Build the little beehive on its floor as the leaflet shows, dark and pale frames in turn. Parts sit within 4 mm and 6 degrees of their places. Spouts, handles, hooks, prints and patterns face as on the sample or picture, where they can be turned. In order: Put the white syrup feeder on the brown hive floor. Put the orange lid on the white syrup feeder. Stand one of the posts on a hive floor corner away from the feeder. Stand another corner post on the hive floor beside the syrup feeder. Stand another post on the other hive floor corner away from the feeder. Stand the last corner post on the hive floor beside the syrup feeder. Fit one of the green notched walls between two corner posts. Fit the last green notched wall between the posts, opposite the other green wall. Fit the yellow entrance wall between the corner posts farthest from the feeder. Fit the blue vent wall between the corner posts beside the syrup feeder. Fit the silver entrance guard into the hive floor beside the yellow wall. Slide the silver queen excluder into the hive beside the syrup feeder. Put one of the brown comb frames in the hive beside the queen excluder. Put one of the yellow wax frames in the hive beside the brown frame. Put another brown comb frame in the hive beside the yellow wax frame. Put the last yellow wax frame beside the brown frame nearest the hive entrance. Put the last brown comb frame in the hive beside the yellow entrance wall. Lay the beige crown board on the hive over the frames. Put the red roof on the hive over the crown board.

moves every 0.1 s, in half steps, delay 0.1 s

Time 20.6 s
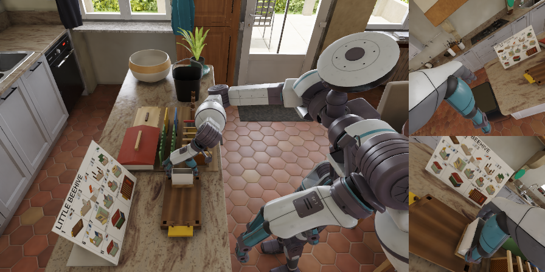C542 R474726448499600506400500500095t521498653i529613654m506613654e520694557 L536620314500600500599500513119t521514652i530370654m506370654e633650294

R500492500t500493500i500509500m500508500
R500480500t500495500m500507500
R500464500t500499500i500504500e494476500
R500446506t500502500e493466504
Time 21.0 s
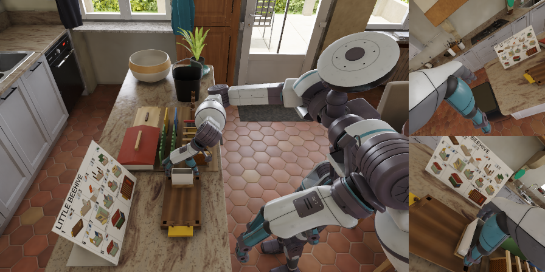C542 R474723448500600506400500500110t521491653i529622654m506622655e520692557 L536620314500600500599500513119t521514652i530370654m506370654e633650294

R504438516t500502500
R510444537
R510454558t500501500i500497500m500498500
R515468584499500499500t500504500i500493500m500495500
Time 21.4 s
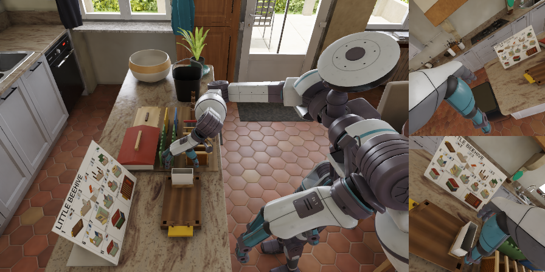C542 R475712452499600506400499500108t521494653i529622654m506622654e520687559 L536620314500600500599500513119t521514652i530370654m506370654e633649294

R519478603t500508500i500491500m500492500e543486597
R524486614t500510500i500490500m500490500e555486607
R524492617t500510500i500490500m500489500e565488609
R524500617499500499500t500510500i500489500m500489500e575490611
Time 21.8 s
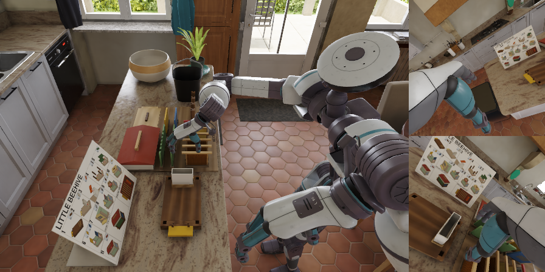C542 R479707471499600505400499500091t522502653i529612654m506614654e528684578 L536620314500600500599500513119t521514652i530370654m506370654e633650294

R522504616t500511500i500489500m500489500e582488609
R522504616499500499500t500510500i500489500m500489500e591486604
R522504616t500509500i501490500m500489500e598480600
R524506617499500499500t500509500i501490500m500489500e605476596
